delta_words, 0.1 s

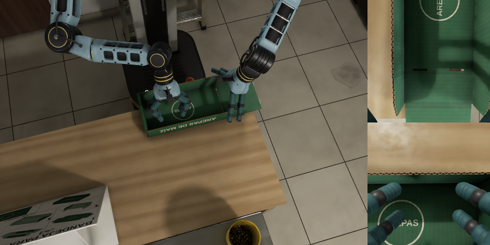R -43 1099 445, 14 82 -56, -97 0 -25, 58, tips 19 -37 119, 19 37 119, -19 37 119, -19 -37 119. L 135 1078 507, -37 92 -10, -25 0 97, 112, tips 18 94 113, 19 -94 113, -19 -95 113, -19 95 113. Base. Camera 1165, 0 93 36, 100 0 0

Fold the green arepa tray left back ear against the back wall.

R right 15 down 34 away 7 tipaway 0 open 7t500496506i500504505m500503505r500497505 L right 40 up 2 tipnear 1 tipleft 3i500500500m500500500r500500500 B500500500
